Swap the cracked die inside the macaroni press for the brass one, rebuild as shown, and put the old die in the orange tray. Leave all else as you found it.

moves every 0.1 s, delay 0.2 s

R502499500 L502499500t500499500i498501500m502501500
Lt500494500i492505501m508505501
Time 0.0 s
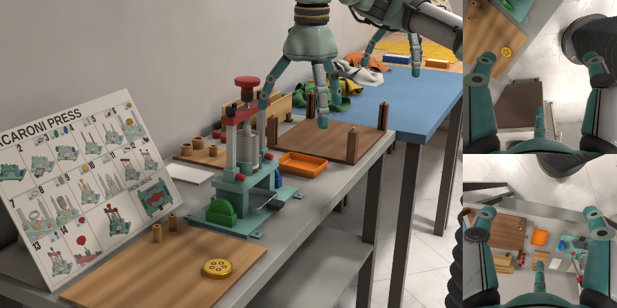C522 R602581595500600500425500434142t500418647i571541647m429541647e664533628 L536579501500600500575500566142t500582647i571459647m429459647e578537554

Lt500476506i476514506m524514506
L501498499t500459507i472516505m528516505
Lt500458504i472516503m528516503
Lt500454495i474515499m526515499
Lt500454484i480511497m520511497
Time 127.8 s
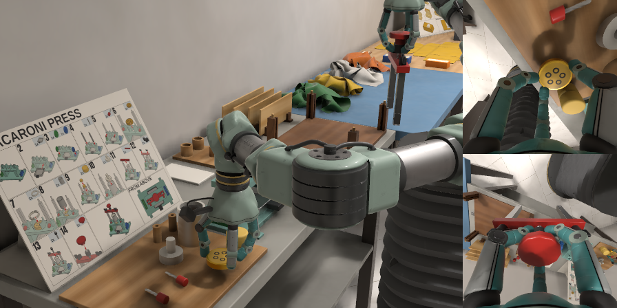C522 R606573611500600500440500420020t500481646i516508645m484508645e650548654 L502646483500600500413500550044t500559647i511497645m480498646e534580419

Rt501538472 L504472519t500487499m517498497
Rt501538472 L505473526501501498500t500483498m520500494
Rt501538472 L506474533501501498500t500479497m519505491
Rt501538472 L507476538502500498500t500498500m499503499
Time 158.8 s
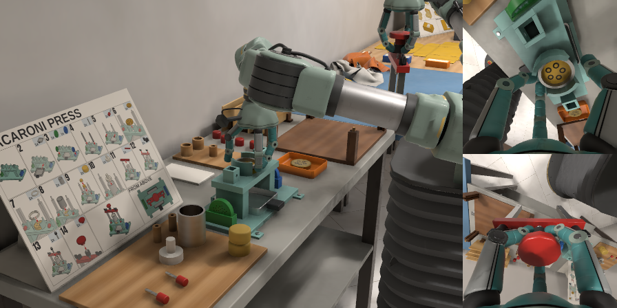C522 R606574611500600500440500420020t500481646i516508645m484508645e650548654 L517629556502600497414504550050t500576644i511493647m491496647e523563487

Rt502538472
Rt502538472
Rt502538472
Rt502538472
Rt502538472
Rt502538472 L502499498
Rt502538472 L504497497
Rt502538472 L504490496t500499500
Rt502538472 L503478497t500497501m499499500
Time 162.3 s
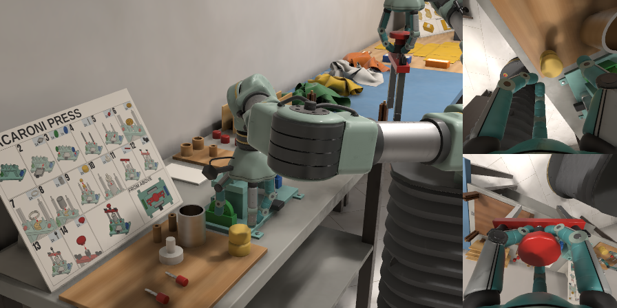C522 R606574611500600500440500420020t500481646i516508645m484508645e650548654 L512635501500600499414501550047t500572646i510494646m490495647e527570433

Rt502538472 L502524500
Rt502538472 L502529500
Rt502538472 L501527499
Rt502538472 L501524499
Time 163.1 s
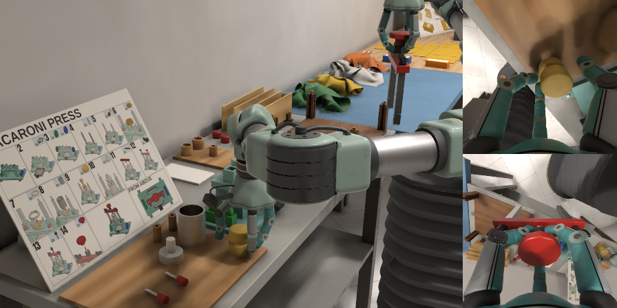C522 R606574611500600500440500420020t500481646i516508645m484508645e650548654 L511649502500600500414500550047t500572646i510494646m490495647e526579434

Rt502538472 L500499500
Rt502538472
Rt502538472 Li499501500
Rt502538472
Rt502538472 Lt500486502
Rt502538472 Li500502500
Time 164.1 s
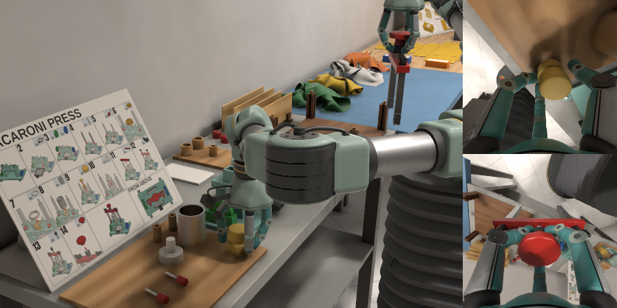C522 R606574611500600500440500420020t500481646i516508645m484508645e650548654 L510649503500600500414500550037t500557649i510495647m490495647e526580434

Rt502538472 Lt500494499i502497500
Rt502538472m535475465 Lt500494499i502497500
Rt502538472 Lt500493498i502498499
Rt502538472 Lt500493498i501500499m499500499
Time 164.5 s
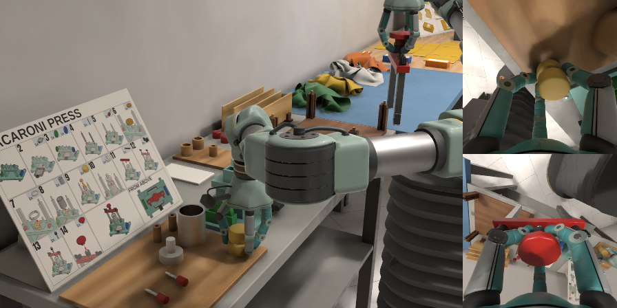C522 R606574611500600500440500420020t500481646i516508645m484508645e650548654 L510650503500600500414500550032t500547648i511493647m490495647e526580434

Rt502538472 Lt500493498i499503499m497500500
Rt502538472 Lt500493498i497506499m496500500
Rt502538472 Lt500493498i499507500m497502499
Rt502538472 Lm499503498
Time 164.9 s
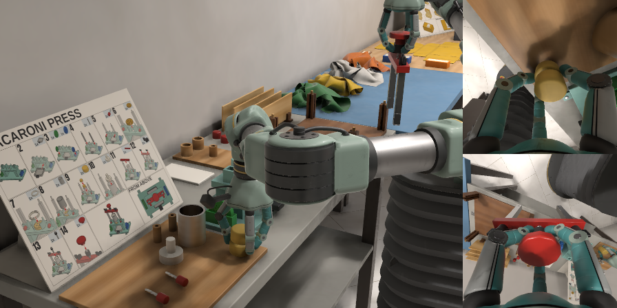C522 R606574611500600500440500420020t500481646i516508645m484508645e650548654 L510650503500600500414500550032t500543646i512491647m489493647e526580434

Rt502538472 L501498499t500494499i499508500m502504498
Rt502538472 L501496499
Rt502538472 L501488500
Rt502538472 L501476503
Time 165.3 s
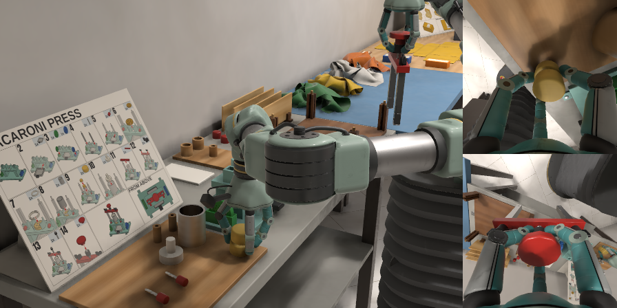C522 R606574611500600500440500420020t500481646i516508645m484508645e650548654 L511649503500600500414500550032t500543646i513492649m487494646e526580434

Rt502538472 L501465507
Rt502538472 L502461512
Rt502538472 L502463516
Rt502538472 L503467519
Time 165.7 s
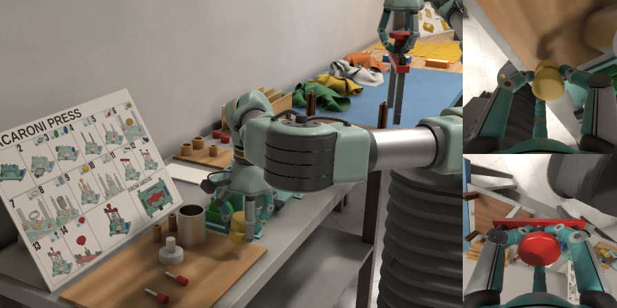C522 R606574611500600500440500420020t500481646i516508645m484508645e650548654 L511641504500600500414500550032t500543646i514492650m488495646e526576435

Rt502538472 L503471522
Rt502538472 L503474524
Rt502538472 L503476525
Rt502538472 L503478526
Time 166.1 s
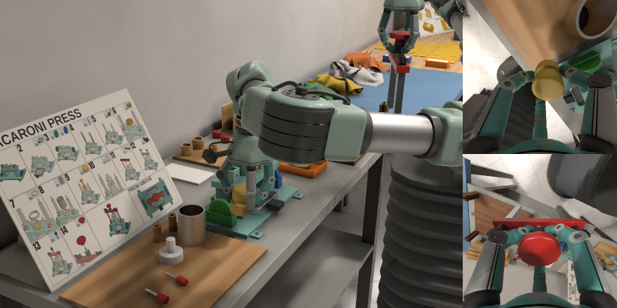C522 R606574611500600500440500420020t500481646i516508645m484508645e650548654 L511629512500600500414500550032t500543646i514492650m488495646e525568441

Rt502538472 L503480527
Rt502538472 L503482528
Rt502538472 L504484530e498487531
Rt502538472 L504485532e499487533
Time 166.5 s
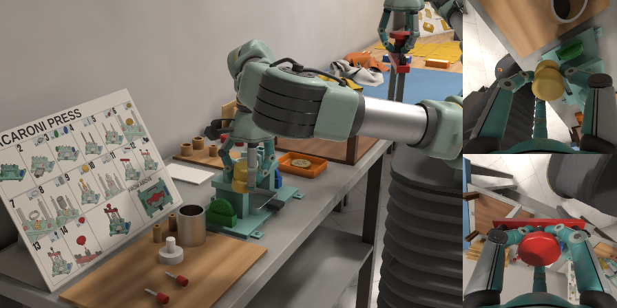C522 R606574611500600500440500420020t500481646i516508645m484508645e650548654 L512622522500600500414500550032t500543646i514492650m488495646e523562451

Rt502538472 L504485535e500487537
Rt502538472 L504486540
Rt502538472 L504488545501500501500
Rt502538472 L505491549
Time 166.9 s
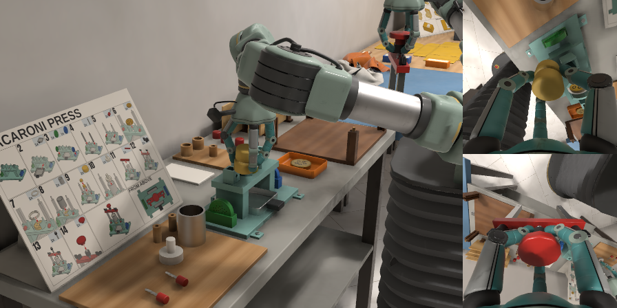C522 R606574611500600500440500420020t500481646i516508645m484508645e650548654 L513617534501600500414501550032t500543646i514492650m488495646e523556463

Rt502538472 L505497545
Rt502538472 L504503536
Rt502538472 L503506523
Rt502538472 L501504510
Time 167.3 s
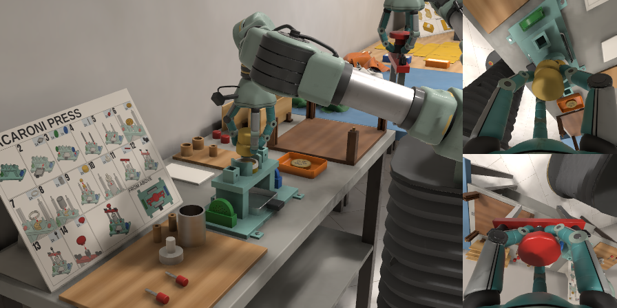C522 R606574611500600500440500420020t500481646i515508645m484508645e650548654 L515615552500600500414500550032t500543646i514492650m488495646e524554480

Rt502538472
Rt502538472
Rt502538472
Rt502538472
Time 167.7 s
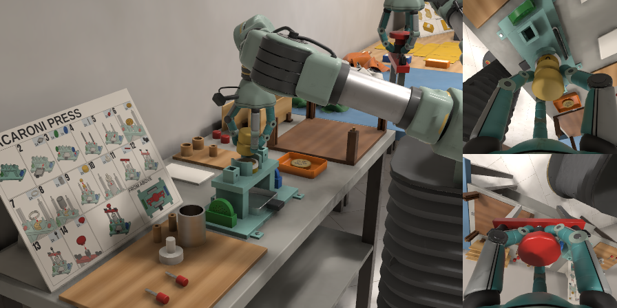C522 R606574611500600500440500420020t500481646i516508645m484508645e650548654 L515617556500600500414500550032t500543646i514492650m488495646e524556486

Rt502538472
Rt502538472 L501500500499500496500
Rt502538472 L499504501498500488500
Rt502538472 L499509502498500486500
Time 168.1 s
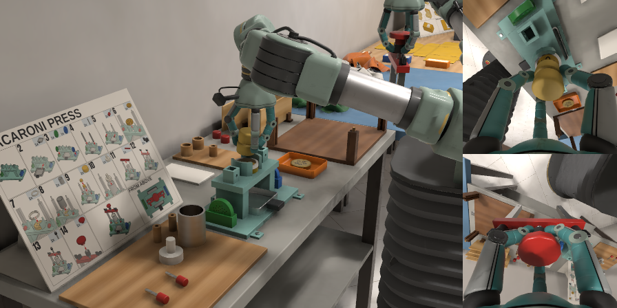C522 R606574611500600500440500420020t500481646i515508645m484508645e650548654 L515617556500600500414500550032t500543646i514492650m488495646e524556486

Rt502538472 L499513501
Rt502538472 L500515499500500497500
Rt502538472 L501515498
Rt502538472 L501512498
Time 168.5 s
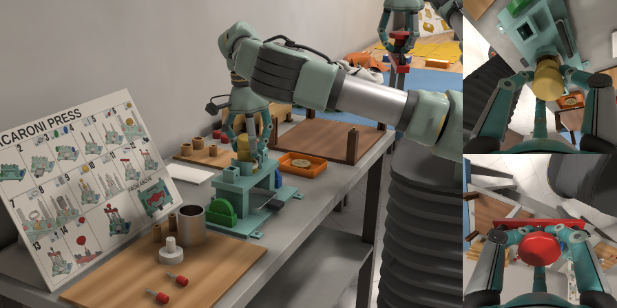C522 R606574611500600500440500420020t500481646i515508645m484508645e650548654 L515621558513599498414513550032t500543646i514492650m488495646e524560489

Rt502538472 L501506498
Rt502538472 Lt500500501
Rt502538472 Lm500501500
Rt502538472 Lt500499501
